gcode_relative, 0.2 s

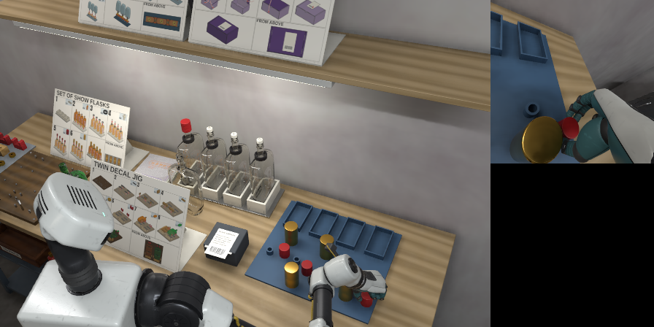R 369 -604 47, 0 0 -100, 46 -89 0, 33, tips 15 22 124, 24 71 125, 6 70 125, -10 40 66, -21 39 60. Base. Camera -517 -452 1328, 75 15 -65, 13 -99 -8

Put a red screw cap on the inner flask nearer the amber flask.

G91 G1 X0.2 Y0.1 Z0.5 A0.0 B0.0 C0.0 S27.2
M100 (thumb) 0.1 0.7 0.1
M100 (index) 0.0 -2.6 0.0
M100 (middle) 0.0 -3.4 0.0
